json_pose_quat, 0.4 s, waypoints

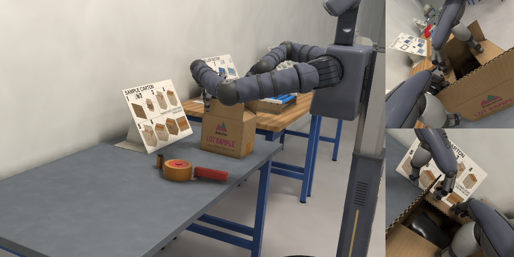R 504 -39 993, 8 0 -100, 100 -1 8, 96, tips 17 -8 124, 21 106 124, 4 106 125, -13 107 121, -28 105 102. L 569 52 992, 1 -9 -100, -4 99 -9, 41, tips 15 -20 124, 21 -78 126, 4 -74 126, -12 -74 122, -28 -76 109. Base. Camera -273 1869 1446, 44 -86 -27, -88 -47 7
{"right": {"position": [0.504, -0.039, 0.993], "rotation": [0.028, 0.711, 0.702, 0.031], "gripper": 0.096, "thumb": [0.017, -0.008, 0.124], "index": [0.021, 0.106, 0.124], "middle": [0.004, 0.106, 0.125], "ring": [-0.013, 0.107, 0.121], "little": [-0.028, 0.105, 0.102]}, "left": {"position": [0.569, 0.052, 0.992], "rotation": [0.002, -0.018, 0.999, -0.047], "gripper": 0.041, "thumb": [0.015, -0.020, 0.124], "index": [0.021, -0.078, 0.126], "middle": [0.004, -0.074, 0.126], "ring": [-0.012, -0.074, 0.122], "little": [-0.028, -0.076, 0.109]}, "base": [0.000, 0.000, 0.000]}

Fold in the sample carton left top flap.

{"right": {"position": [0.505, -0.044, 0.966], "rotation": [0.001, 0.724, 0.690, -0.002], "thumb": [0.013, -0.009, 0.123], "index": [0.021, 0.106, 0.125]}, "left": {"position": [0.569, 0.057, 1.050], "rotation": [0.000, -0.017, 0.999, -0.043], "gripper": 0.022, "index": [0.021, -0.073, 0.125], "middle": [0.004, -0.073, 0.125]}}
